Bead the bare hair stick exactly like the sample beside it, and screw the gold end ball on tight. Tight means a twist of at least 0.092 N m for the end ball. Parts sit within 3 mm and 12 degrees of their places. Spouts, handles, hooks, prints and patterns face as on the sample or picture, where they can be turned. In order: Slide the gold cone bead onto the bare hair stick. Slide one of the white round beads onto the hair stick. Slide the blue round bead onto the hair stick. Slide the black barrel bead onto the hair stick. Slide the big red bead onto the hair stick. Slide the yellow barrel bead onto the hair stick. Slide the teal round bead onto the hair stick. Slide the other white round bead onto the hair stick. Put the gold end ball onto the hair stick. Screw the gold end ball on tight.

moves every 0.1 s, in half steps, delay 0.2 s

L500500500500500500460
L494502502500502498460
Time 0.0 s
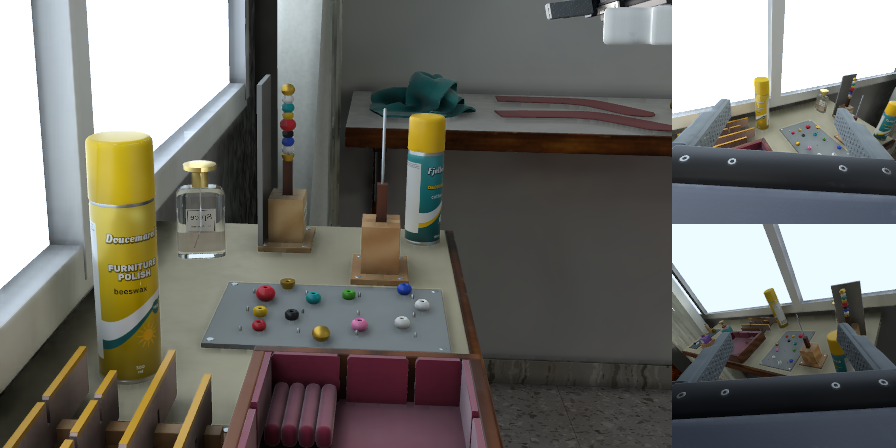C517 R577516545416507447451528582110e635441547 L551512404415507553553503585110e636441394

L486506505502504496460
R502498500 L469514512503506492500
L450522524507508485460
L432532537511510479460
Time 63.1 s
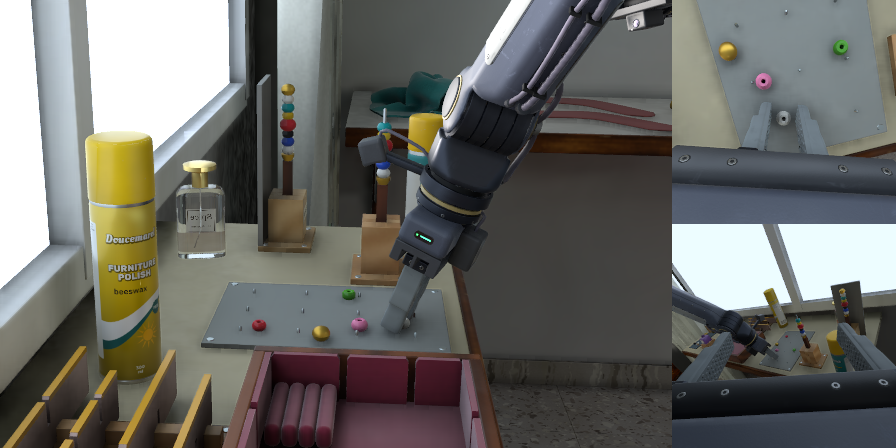C517 R577516546416507447451528582110e635441546 L518591465468594513536500593026e561477411

hold
hold
L502488500
L502476500
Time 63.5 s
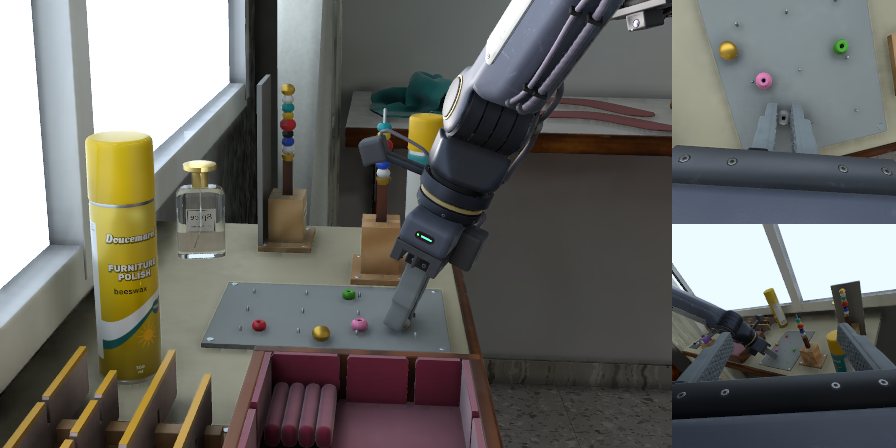C517 R577516546416507447451528582110e635441546 L518591465468594513536500593014e561477411

L503456508
L501438518500502500500
L502420534500504500500
L503414546500504500500
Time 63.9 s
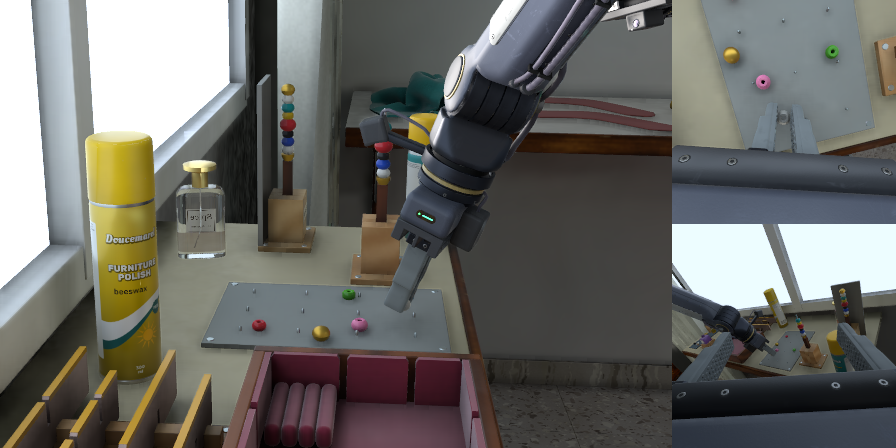C517 R577516546416507447451528582110e635441546 L518584466468594513536500593014e562475410

L502412556500504500500
L500410564500506500500
L501416566500506500500
L499418568500506500500
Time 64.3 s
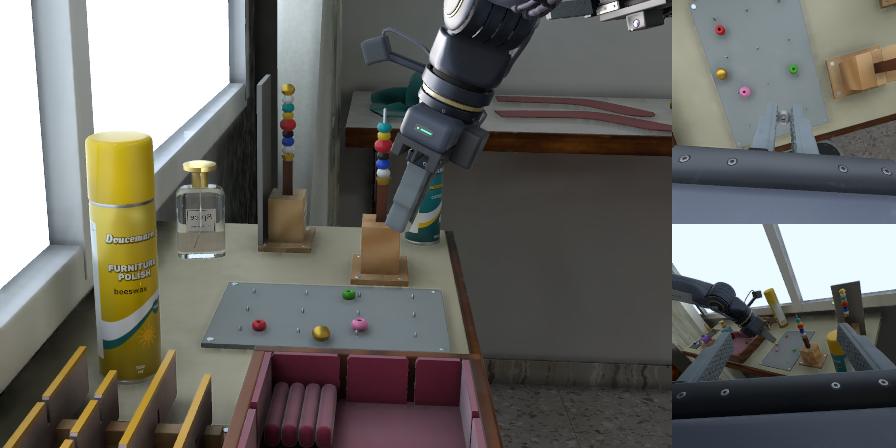C517 R577516546416507447451528582110e635441546 L518564478468594514539500592014e568468411

L499420572500506500500
L497426574500506500500
L495438575
L495448573500504502500
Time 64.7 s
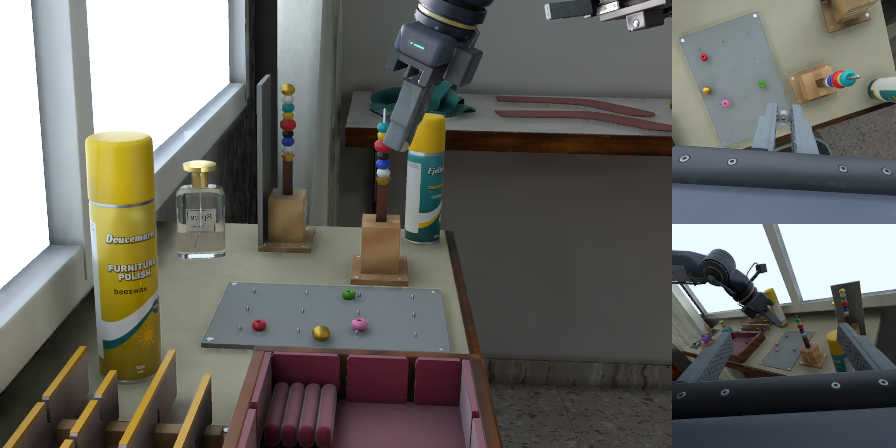C517 R577516546416507447451528582110e635441546 L518547494469594515543500590014e568466418

L498470558
L499486542
L500496522
hold
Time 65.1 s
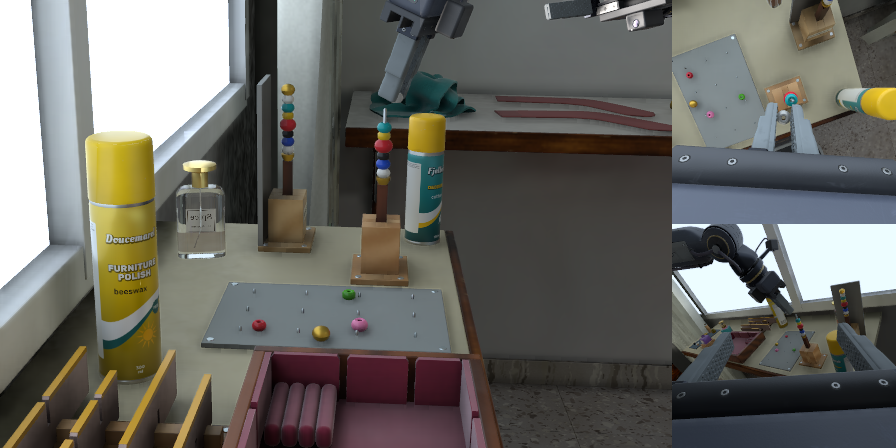C517 R577516546416507447451528582110e635441546 L517540507469594515545501589014e567468428

hold
hold
hold
L494500502
L488504505
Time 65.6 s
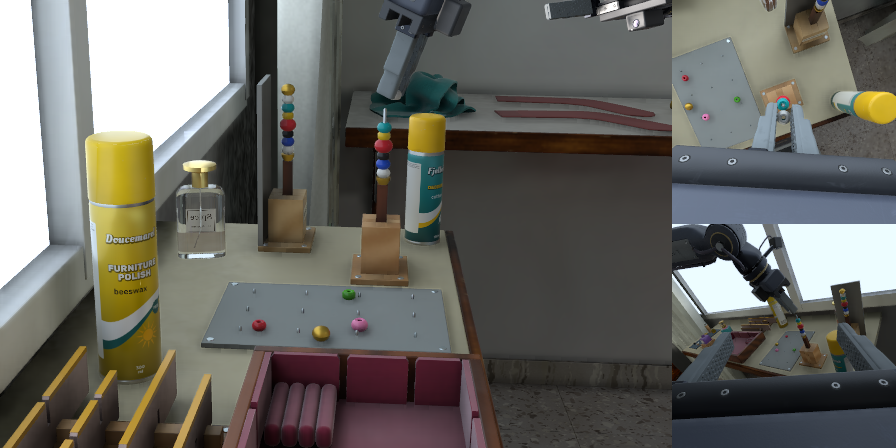C517 R577516546416507447451528582110e635441546 L517540508469594515545500589014e567468429

L490506503
L494506500
L498508500
L500512500
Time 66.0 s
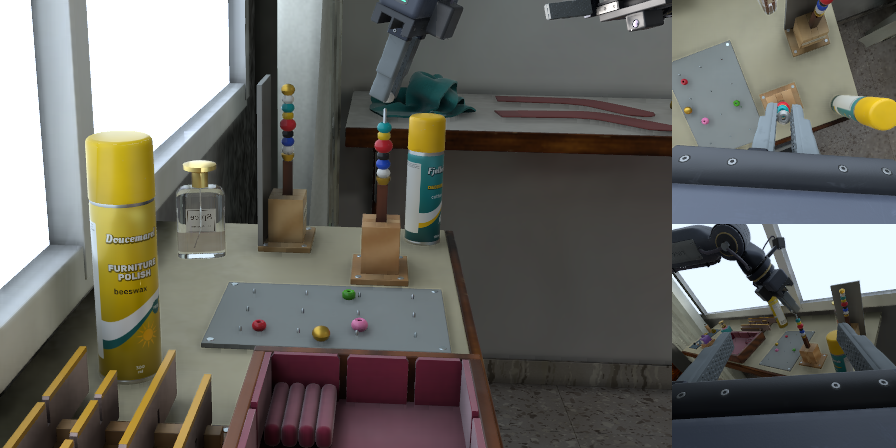C517 R577516546416507447451528582110e635441546 L514542509469594515545500589014e566470430

L502516498
L502518498
L502516498
L502512498
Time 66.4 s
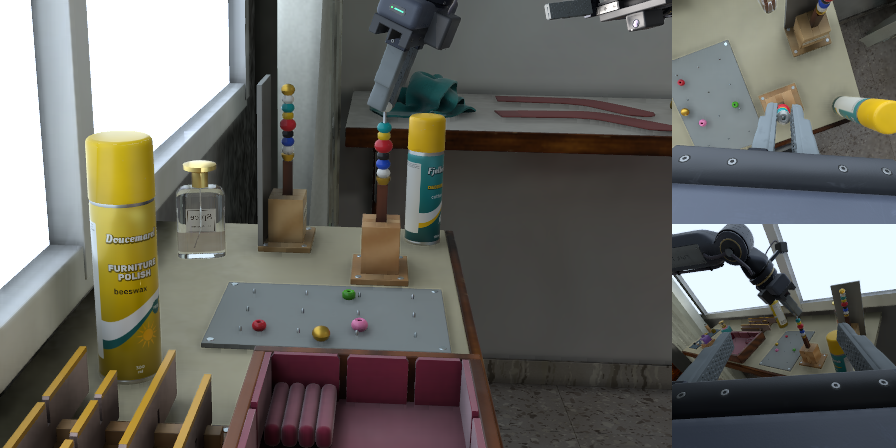C517 R577516546416507447451528582110e635441546 L514545509469594515545500589014e565471431

L502506498
hold
hold
hold
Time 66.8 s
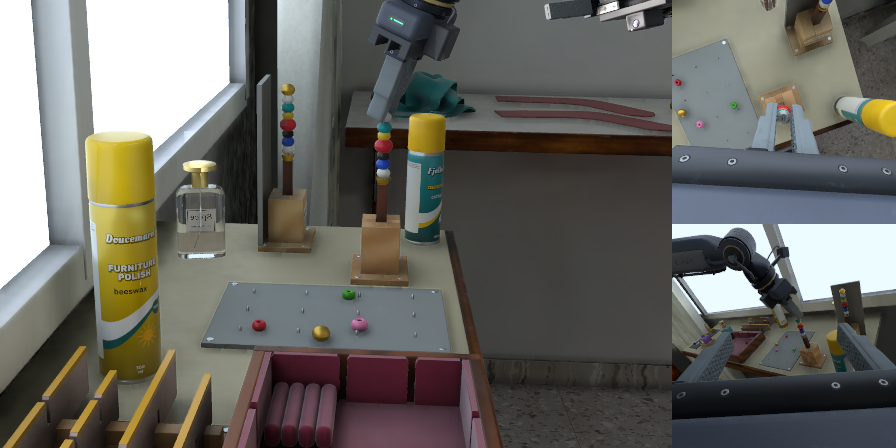C517 R577516546416507447451528582110e635441546 L514547509469594515545501589014e565471431

L502498498502500500516
hold
L502498498500500500500
hold
hold
